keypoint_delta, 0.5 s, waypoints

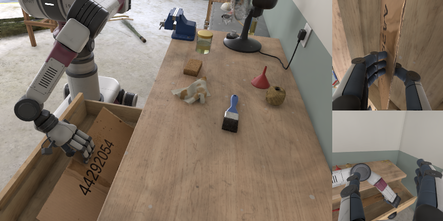R -434 163 770, 80 7 -60, -58 -16 -80, 126, tips 0 -75 145, 23 74 147, 0 74 147, -23 74 147. L -227 683 595, 64 76 -11, -75 65 13, 0, tips 0 7 144, 23 -9 144, 0 -9 144, -23 -10 144. Camera 1486, 4 62 78, 100 -6 0

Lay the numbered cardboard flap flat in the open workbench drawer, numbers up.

R500500500 L504519499503498500502497500t500479488i500512495m500511495r500511495
